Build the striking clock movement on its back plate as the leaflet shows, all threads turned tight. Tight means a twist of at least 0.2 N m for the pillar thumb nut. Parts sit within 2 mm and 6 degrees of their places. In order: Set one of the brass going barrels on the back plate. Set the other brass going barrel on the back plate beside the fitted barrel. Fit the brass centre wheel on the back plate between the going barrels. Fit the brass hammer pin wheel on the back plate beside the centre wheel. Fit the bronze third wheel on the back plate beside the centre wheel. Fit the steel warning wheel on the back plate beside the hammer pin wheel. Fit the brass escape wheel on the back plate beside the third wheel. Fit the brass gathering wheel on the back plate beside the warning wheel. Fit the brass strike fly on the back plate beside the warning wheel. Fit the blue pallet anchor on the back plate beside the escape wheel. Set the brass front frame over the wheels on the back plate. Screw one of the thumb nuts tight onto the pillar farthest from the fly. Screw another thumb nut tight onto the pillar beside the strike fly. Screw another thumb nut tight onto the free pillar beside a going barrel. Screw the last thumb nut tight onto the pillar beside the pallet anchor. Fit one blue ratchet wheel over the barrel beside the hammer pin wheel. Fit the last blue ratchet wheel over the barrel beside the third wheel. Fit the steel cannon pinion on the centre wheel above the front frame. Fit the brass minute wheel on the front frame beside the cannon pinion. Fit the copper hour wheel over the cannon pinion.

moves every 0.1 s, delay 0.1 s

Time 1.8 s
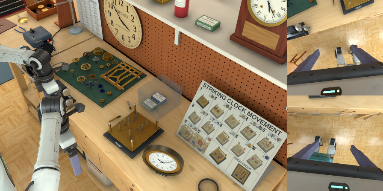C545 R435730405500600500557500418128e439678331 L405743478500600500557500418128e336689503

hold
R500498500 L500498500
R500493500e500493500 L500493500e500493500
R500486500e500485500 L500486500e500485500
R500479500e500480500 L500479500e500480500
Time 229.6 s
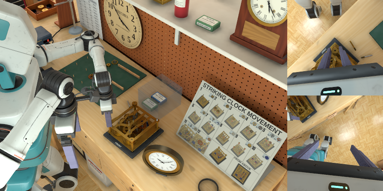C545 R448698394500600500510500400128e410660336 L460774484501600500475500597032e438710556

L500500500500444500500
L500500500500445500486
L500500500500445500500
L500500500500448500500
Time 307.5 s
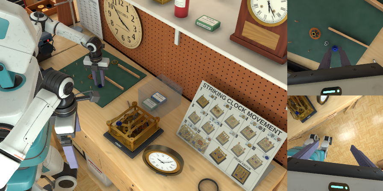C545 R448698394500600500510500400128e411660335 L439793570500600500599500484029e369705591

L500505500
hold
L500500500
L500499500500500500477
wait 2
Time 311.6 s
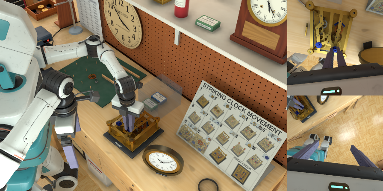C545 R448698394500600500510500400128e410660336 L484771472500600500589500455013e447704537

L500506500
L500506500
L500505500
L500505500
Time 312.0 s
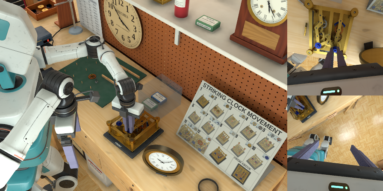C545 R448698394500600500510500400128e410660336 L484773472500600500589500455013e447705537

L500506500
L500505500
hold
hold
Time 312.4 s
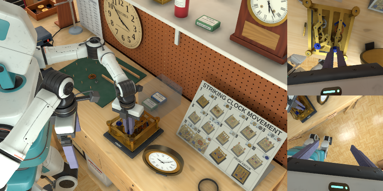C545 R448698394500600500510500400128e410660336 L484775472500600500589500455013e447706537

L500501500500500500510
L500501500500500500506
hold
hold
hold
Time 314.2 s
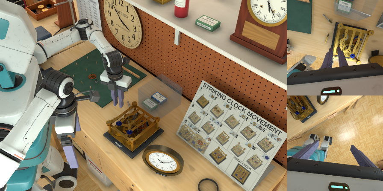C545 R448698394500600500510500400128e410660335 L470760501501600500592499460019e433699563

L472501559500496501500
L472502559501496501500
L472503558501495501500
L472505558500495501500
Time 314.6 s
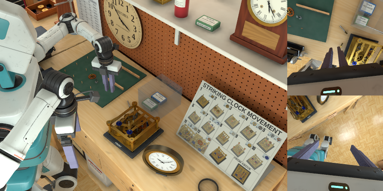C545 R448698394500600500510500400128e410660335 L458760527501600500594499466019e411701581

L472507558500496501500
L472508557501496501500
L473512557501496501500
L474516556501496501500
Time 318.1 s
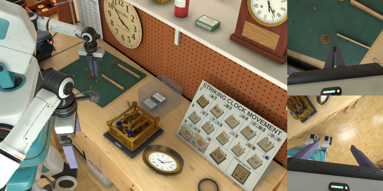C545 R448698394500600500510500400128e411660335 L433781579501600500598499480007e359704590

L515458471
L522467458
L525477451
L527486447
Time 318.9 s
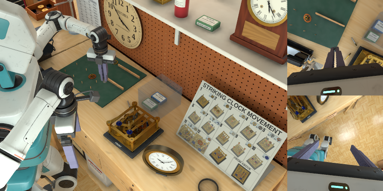C545 R448698394500600500510500400128e411660335 L452760541499600501598501480007e392702589

L528500445
L528500446
L528500446e548495467
L528500445
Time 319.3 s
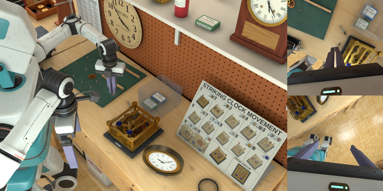C545 R448698394500600500510500400128e411660335 L464760517499600500598501480007e416701578

L529500445
L528501447
L526500450
L522501457
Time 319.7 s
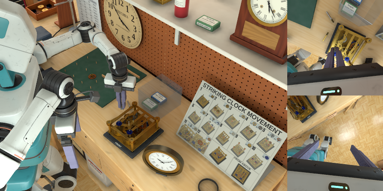C545 R448698394500600500510500400128e411659335 L476760494499600500598501480007e435700559

L518502466
L511507481
L505511493
L502508499
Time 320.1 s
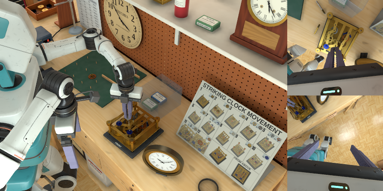C545 R448698394500600500510500400128e411659335 L483762482500600500598501480007e444700545

hold
hold
hold
L500501501
L499502501
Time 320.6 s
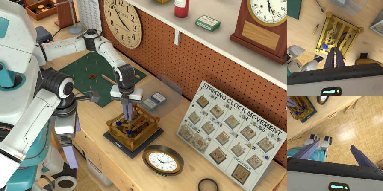C545 R448698394500600500510500400128e411659335 L483764481500600500598500480007e444701545

L499503501
L500504500
L500505500
L500506500
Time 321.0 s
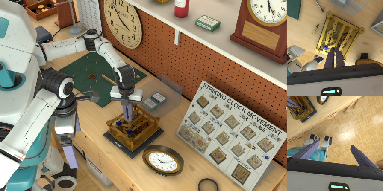C545 R448698394500600500510500400128e411659335 L483765482500600500598500480007e444702546

L500506500
L500506500
L500506500
L500506500
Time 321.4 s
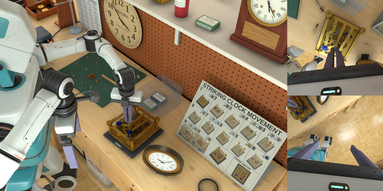C545 R448698394500600500510500400128e411659335 L483768482500600500598500480007e444703546

L500506500
L500505500
L500505500
L500506500
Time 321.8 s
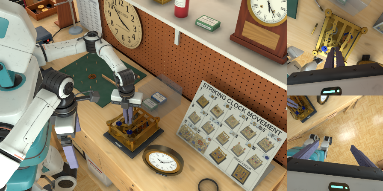C545 R448698394500600500510500400128e411659335 L483770482500600500598500480007e444704546

L500506500
L500506500
L500504500
L500502500
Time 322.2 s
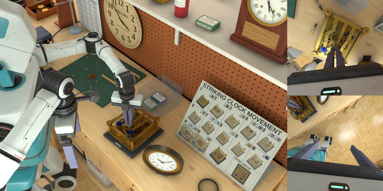C545 R448698394500600500510500400128e411659335 L483773482500600500598500480007e444705546

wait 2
L500501500500499500510
L500501500500499500507
L500501500500500500500
hold
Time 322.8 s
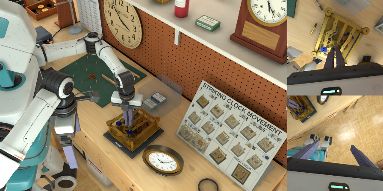C545 R448698394500600500510500400128e411659335 L483773482500600500598500481007e444706546

hold
hold
hold
hold
L500488500
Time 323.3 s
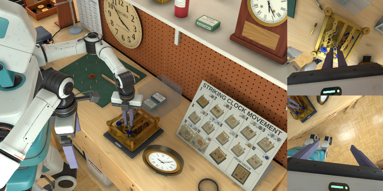C545 R448698394500600500510500400128e411659335 L483773482500600500598500480014e444706546

L500476501500500500511
L498466507
L496464518
L493474537
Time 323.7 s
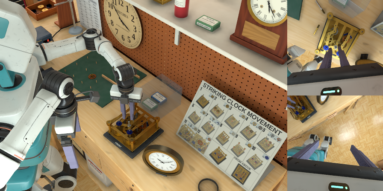C545 R448698394500600500510500400128e411659335 L482762484500600500598500480025e443701547

L490488554
L489496562e467497546
L488499563
L488500562
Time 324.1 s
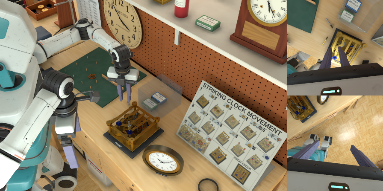C545 R448698394500600500510500400128e411660335 L478757507501600499598499480025e433698563

L488500563
L488500563
L488500563
L488500563
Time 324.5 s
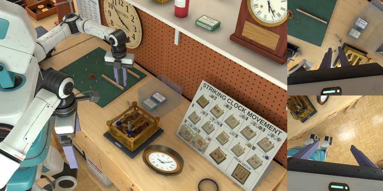C545 R448698394500600500510500400128e411660335 L473757534501600499598499480025e415700578

L488501563
L488502563
L488503562
L488505562
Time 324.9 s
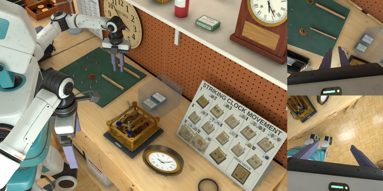C545 R448698394500600500510500400128e411660335 L467757562500600499598500480025e399702587

L488507563
L488510562
L488512562e484500502
L489516560e489500501
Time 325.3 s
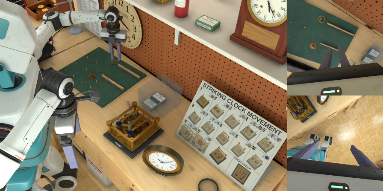C545 R448698394500600500510500400128e411660335 L462761589500600499598500480025e388703590

L489520559e494502501
L490527555e499504500
L491534550
L494539538
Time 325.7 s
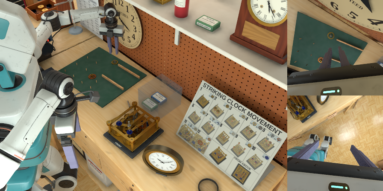C545 R448698394500600500510500400128e411660335 L457771614500600499598500480025e386704590

L497540525
L500533512
L500525504
L500513501
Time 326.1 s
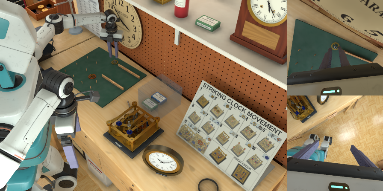C545 R448698394500600500510500400128e411660335 L455786623500600499598500480025e389707589

L501504500
hold
hold
L500500500
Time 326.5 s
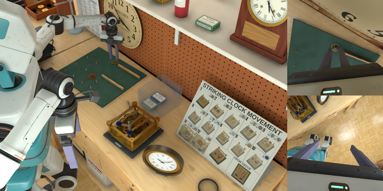C545 R448698394500600500510500400128e411660335 L455788623500600500598500480025e390708589

hold
L500503500
L500509500
L501512499
L500511499
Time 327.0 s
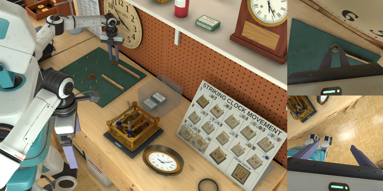C545 R448698394500600500510500400128e411660335 L455791624500600500598500480025e390709589

L500507500
hold
L500501500
L500500500500500500475
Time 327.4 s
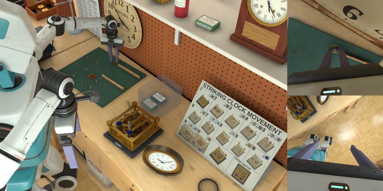C545 R448698394500600500510500400128e411660335 L455793623500600500598500480025e390710589

L500500500
hold
hold
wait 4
L500488499
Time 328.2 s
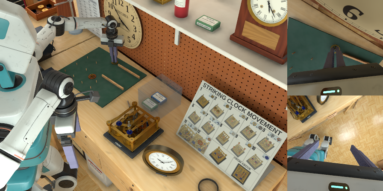C545 R448698394500600500510500400128e411660335 L455793623500600500598500480008e390710589

L501476497
L503465489
L505460478
L509462463
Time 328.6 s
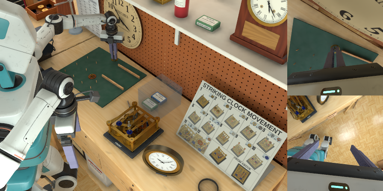C545 R448698394500600500510500400128e411660335 L456784621500600500598500480008e388707590

L511468450
L513476442
L514482439
Re499500500 L515488437e514495497
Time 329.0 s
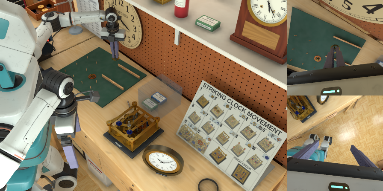C545 R448698394500600500510500400128e411660335 L461770602501600501598500480008e386705590

L515492436e519495496
L515494437e522496494
L514497436
L514498436
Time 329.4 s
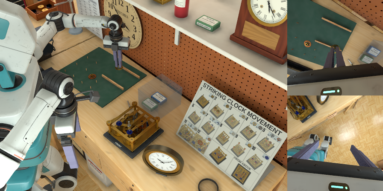C545 R448698394500600500510500400128e410660335 L467766574500600501598500480008e394703588

L515500437
L515500437
L515500437
L515500437
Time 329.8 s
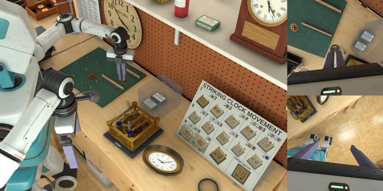C545 R448698394500600500510500400128e410660335 L474765547500600501598500481008e408703583

L515500437e539497472
L515500437e539497468
L515499437e538496463
L514500438
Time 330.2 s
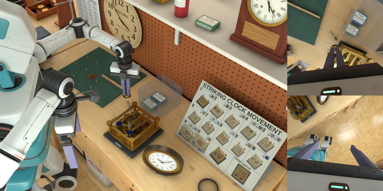C545 R448698394500600500510500400128e410659335 L480765519500600501598501480008e426702570

L514500441
L512500448
L509502459
L506507475
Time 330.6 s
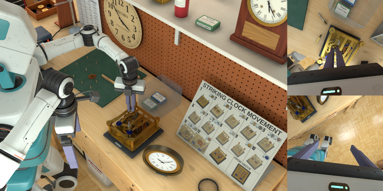C545 R448698394500600500510500400128e410660336 L486765494499600501598501480008e440702552

L503511489
L501509497
hold
hold
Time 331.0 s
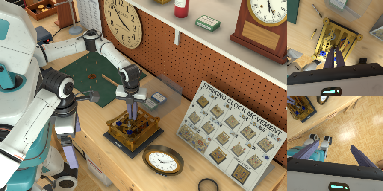C545 R448698394500600500510500400128e410660336 L488769487500600500598500481008e443703547

hold
L500500501
L500501501
L500503500
L500505500
L500505500
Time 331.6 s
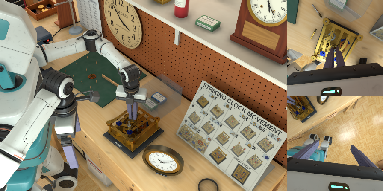C545 R448698394500600500510500400128e410660336 L488769487500600500598500480008e443704547

L500505500
L500506500
L500506500
L500506500
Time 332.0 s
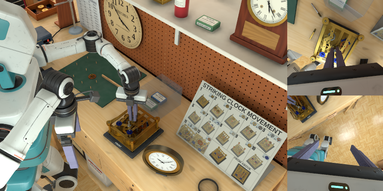C545 R448698394500600500510500400128e410660336 L488772487500600500598500480008e443705547

L500506500
hold
hold
L500500500500500500510
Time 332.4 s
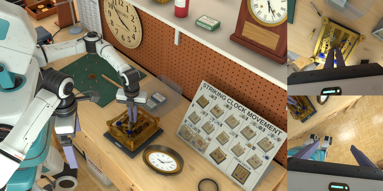C545 R448698394500600500510500400128e410660336 L488774487500600500598500480008e443706547

L500500500500500500507
hold
hold
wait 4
L500490500
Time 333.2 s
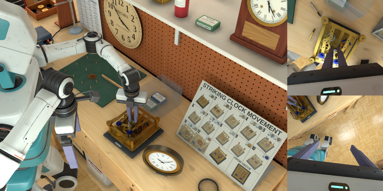C545 R448698394500600500510500400128e410660336 L488774487500600500598500480015e443706547

L500477501500500500514
L498466504
L493463510
L484472527
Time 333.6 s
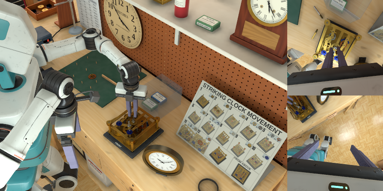C545 R448698394500600500510500400128e410660336 L487763488500600500598500480015e442702548

L475485543
L469495552
L468498553
L468500553
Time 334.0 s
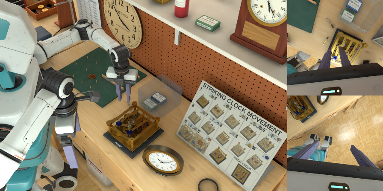C545 R448698394500600500510500400128e410660336 L476757507501600500598499480029e432699563

L468501553e454502539
L467502553e450501535
L467503553e448503530
L468504553e446505525
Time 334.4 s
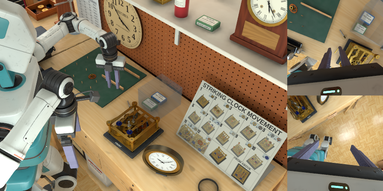C545 R448699394500600500510500400128e410659335 L462757529501600499598499480029e412700581

L469504553
L468506553
L468508553
L469511552
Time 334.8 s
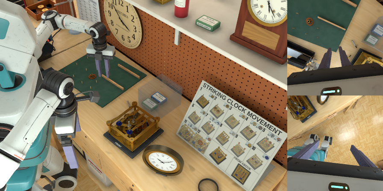C545 R448698394500600500510500400128e410660335 L448759553501600499598499480029e387702590

L469513551
L470517550
L471522548
L473529545e464501495
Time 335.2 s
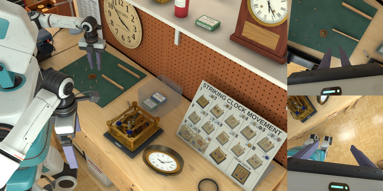C545 R448698394500600500510500400128e410660335 L435766574500600499598500480029e364704591

L476535540e473501495
L483537530e483501497
L489537519
L494531510
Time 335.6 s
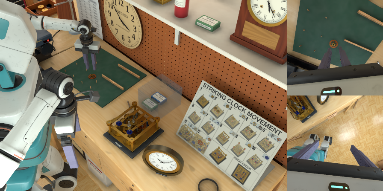C545 R448698394500600500510500400128e410660335 L426781590500600499598500480029e352704588

L498523504
L500512501
hold
hold
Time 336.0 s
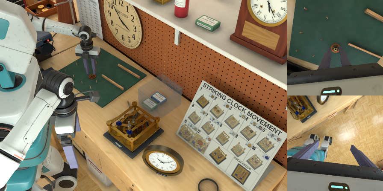C545 R448698394500600500510500400128e410660335 L425790592500600500598500480029e352703588

hold
L500500500
L500503499
L501509498
L501512498
L501511499
